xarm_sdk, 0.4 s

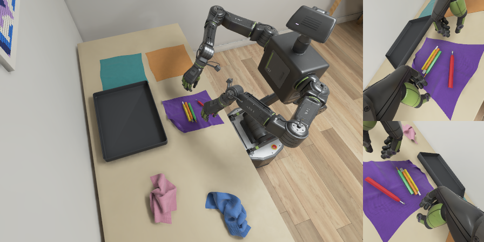R 528 -127 849, -1 -5 -100, 91 42 -3, 17, tips 15 32 124, 21 63 125, 4 64 125, -13 63 122, -27 65 109. L 502 86 855, -8 9 -99, -90 42 11, 18, tips 14 -30 125, 21 -64 126, 4 -64 125, -13 -64 122, -28 -66 109. Base. Camera 861 637 1835, -17 -49 -85, -95 32 0
right.set_servo_cartesian([527.6, -126.6, 848.9, -178.3, 2.3, 114.6])
right.set_gripper_position(146)
right.move_thumb(15.3, 31.6, 124.1)
right.move_index(21.0, 62.6, 125.2)
right.move_middle(4.2, 63.6, 125.0)
right.move_ring(-12.8, 63.1, 121.5)
right.move_little(-27.0, 65.1, 109.3)
left.set_servo_cartesian([502.1, 86.3, 854.7, 173.6, 2.8, -115.2])
left.set_gripper_position(164)
left.move_thumb(14.5, -30.1, 124.6)
left.move_index(20.9, -63.7, 125.7)
left.move_middle(4.0, -63.5, 125.5)
left.move_ring(-12.7, -64.4, 121.7)
left.move_little(-28.0, -65.8, 109.2)
base.move(0.0, 0.0, 0.0)

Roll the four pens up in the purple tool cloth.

right.set_servo_cartesian([467.5, -76.6, 844.1, -176.8, 0.0, 116.9])
right.set_gripper_position(103)
right.move_thumb(15.3, 33.6, 124.1)
right.move_index(21.0, 59.8, 125.8)
right.move_middle(4.2, 61.4, 125.0)
right.move_ring(-12.8, 61.3, 121.5)
right.move_little(-28.0, 62.4, 109.3)
left.set_servo_cartesian([572.8, 94.7, 853.0, 169.6, 7.5, -112.4])
left.set_gripper_position(249)
left.move_thumb(15.4, -25.3, 124.6)
left.move_index(20.9, -68.5, 125.7)
left.move_middle(4.0, -68.4, 125.5)
left.move_ring(-12.7, -69.2, 121.7)
left.move_little(-27.0, -70.7, 109.2)
base.move(0.1, -0.2, 0.0)
